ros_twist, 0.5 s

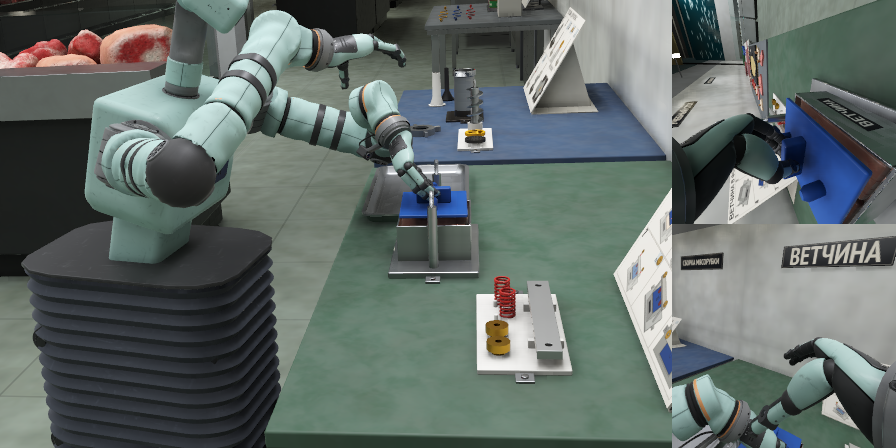R 477 -47 331, 11 74 -67, 90 21 38, 81, tips 13 -10 103, 18 89 104, 3 90 105. L 562 -1 112, 66 9 -74, -15 99 -1, 8, tips 13 -28 104, 20 -49 105, 6 -49 105. Base. Camera 891 -1467 558, -31 90 -31, 95 31 -6

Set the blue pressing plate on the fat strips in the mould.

right_twist: {linear: {x: 0.000, y: 0.000, z: 0.000}, angular: {x: 0.00, y: 0.00, z: 0.00}}
right_gripper: {position: 0.081}
right_thumb: {thumb_x: 0.000, thumb_y: 0.000, thumb_z: 0.000}
right_index: {index_x: 0.000, index_y: 0.000, index_z: 0.000}
right_middle: {middle_x: 0.000, middle_y: 0.000, middle_z: 0.000}
left_twist: {linear: {x: 0.003, y: -0.001, z: -0.031}, angular: {x: -0.01, y: -0.01, z: -0.03}}
left_gripper: {position: 0.000}
left_thumb: {thumb_x: -0.004, thumb_y: 0.053, thumb_z: 0.022}
left_index: {index_x: 0.004, index_y: -0.028, index_z: 0.011}
left_middle: {middle_x: 0.003, middle_y: -0.028, middle_z: 0.013}
cmd_vel: {linear: {x: 0.000, y: 0.000}, angular: {z: 0.000}}
